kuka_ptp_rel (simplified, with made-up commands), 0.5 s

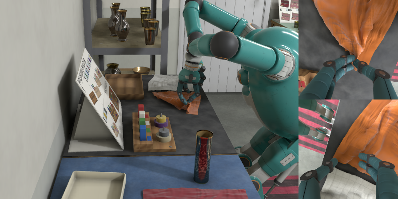R joints 143 48 -101 121 107 -66 65, 382 -21 42, 0 0 -100, 86 51 0, 51, tips 0 -35 145, 12 33 147, -12 33 147. L joints 137 73 -100 131 -87 72 -90, 432 153 48, 15 2 -99, -98 -9 -15, 0, tips 0 18 143, 12 8 142, -12 8 143. Torso joints 344. Base. Camera 525 1621 661, 4 -92 -38, -100 -4 1

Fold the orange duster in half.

R: PTP_REL {A1 -1.83, A2 -1.43, A3 1.56, A4 -0.89, A5 -1.14, A6 -1.14, A7 -16.38}
R: GRIP(52.0)
R: SET_index({index_x 0.0, index_y 1.1, index_z -0.1})
